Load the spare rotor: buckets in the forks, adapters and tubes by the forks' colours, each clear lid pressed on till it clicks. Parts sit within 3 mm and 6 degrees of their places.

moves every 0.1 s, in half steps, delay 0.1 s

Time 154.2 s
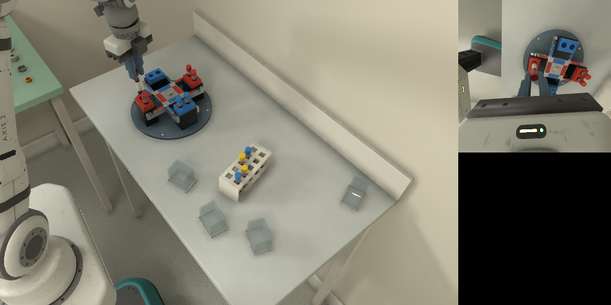C552 R439666443500600500558500582014e418559367

R500504500
hold
hold
hold
R502506501
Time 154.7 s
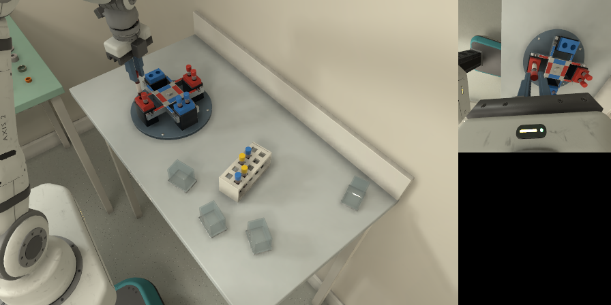C552 R439667443500600500558500582014e418559367

R503512499
R501520498
R501524498
R500536500
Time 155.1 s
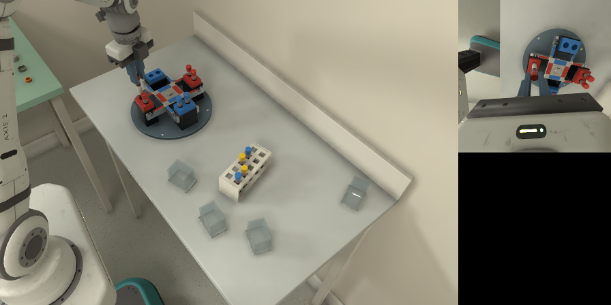C552 R439671443500600500558500582014e418560368

R500544500
R500548500
R500542500
R500528500
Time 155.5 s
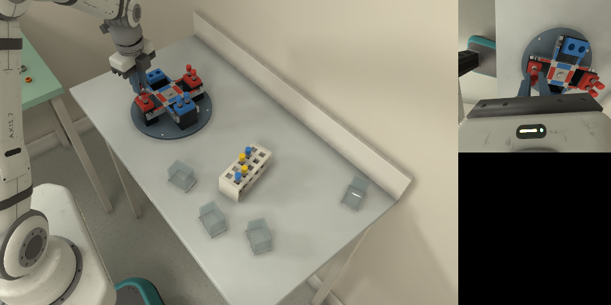C552 R439680443500600500558500582014e419563373

R501514498500500500511
hold
hold
hold
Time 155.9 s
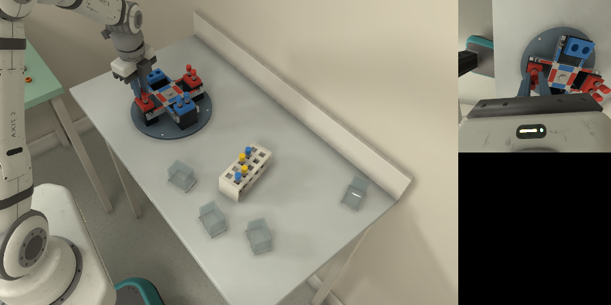C552 R439682443500600500558500582024e420563374

hold
hold
hold
hold
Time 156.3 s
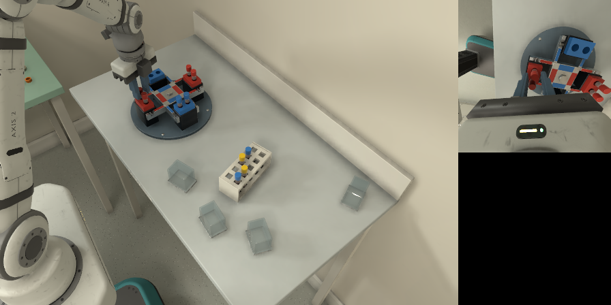C552 R439682443500600500558500582025e420563374

R500488500
R501476498500500500497
R511458489500494500500
R525450473500488500500
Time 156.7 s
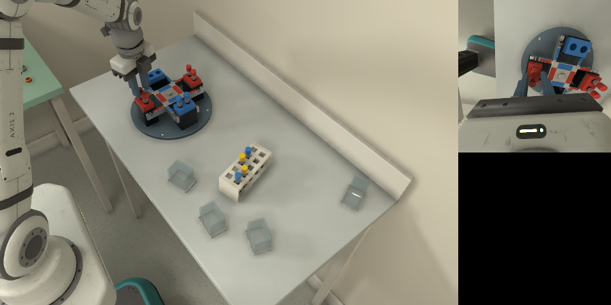C552 R440677442500600500557500582025e419562371

R551458451500476500500
R572478429500464500500
R585494416500456500500
R589502411500454500500
